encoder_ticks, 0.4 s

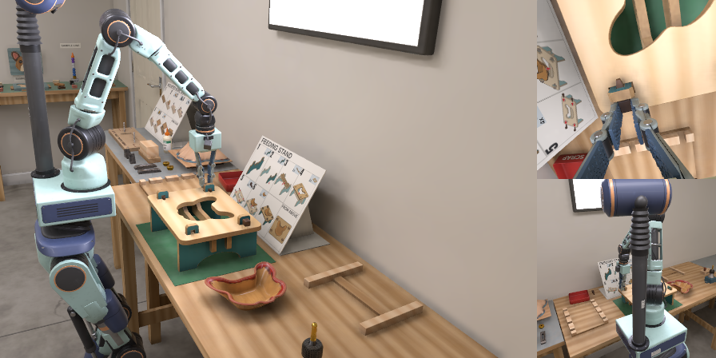R joints 39 17 36 124 -7 41 -92, 421 -25 147, 5 9 -100, -100 -4 -5, 17. Torso joints 406. Base. Camera -117 -1569 768, 42 84 -35, 90 -44 4
2496,2240,2457,3454,1966,2510,1007,17,406,0,0,2048

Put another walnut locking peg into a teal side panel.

2501,2240,2456,3454,1966,2510,1001,0,406,0,0,2048
